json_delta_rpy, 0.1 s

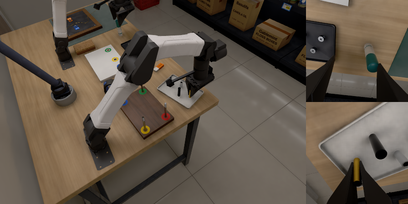R 493 -289 825, 8 0 -100, -1 100 0, 11. L 397 294 917, 4 0 -100, -4 100 0, 75. Camera 135 -702 1474, 24 56 -79, 88 -47 -6

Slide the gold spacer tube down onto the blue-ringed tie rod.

{"right": {"position": {"x": -6.5, "y": 1.3, "z": 7.2}, "rotation": {"roll": 0.0, "pitch": 1.0, "yaw": 0.1}, "grip": 0.01}}
